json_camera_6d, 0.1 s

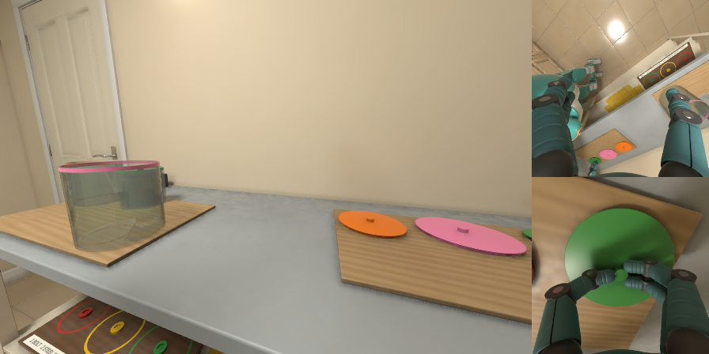R 671 142 377, 6 99 16, 100 -5 -7, 10, tips 0 -15 130, 12 12 131, -12 12 131. L -380 -179 -50, 0 98 18, -51 -16 85, 126, tips 0 75 145, 12 -74 147, -12 -74 147. Base. Head -35 10. Camera 1085, 0 -98 -18
{"right": {"position": [0.671, 0.142, 0.377], "rotation": [0.056, -0.165, 0.985, 0.997, -0.049, -0.065], "gripper": 0.010, "thumb": [0.000, -0.015, 0.130], "index": [0.012, 0.012, 0.131], "middle": [-0.012, 0.012, 0.131]}, "left": {"position": [-0.380, -0.179, -0.050], "rotation": [-0.863, 0.089, -0.498, -0.506, -0.156, 0.849], "gripper": 0.126, "thumb": [0.000, 0.075, 0.145], "index": [0.012, -0.074, 0.147], "middle": [-0.012, -0.074, 0.147]}, "base": [0.000, 0.000, 0.000], "head": [-0.611, 0.176]}

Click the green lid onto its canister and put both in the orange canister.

{"right": {"position": [0.671, 0.143, 0.378], "rotation": [0.057, -0.165, 0.985, 0.997, -0.049, -0.066], "gripper": 0.000, "thumb": [0.000, -0.002, 0.121], "index": [0.012, 0.002, 0.124], "middle": [-0.012, 0.001, 0.125]}, "left": {"position": [-0.380, -0.180, -0.050], "rotation": [-0.863, 0.089, -0.498, -0.506, -0.156, 0.849], "gripper": 0.126, "thumb": [0.000, 0.075, 0.145], "index": [0.012, -0.074, 0.147], "middle": [-0.012, -0.074, 0.147]}, "base": [0.000, 0.000, 0.000], "head": [-0.611, 0.176]}
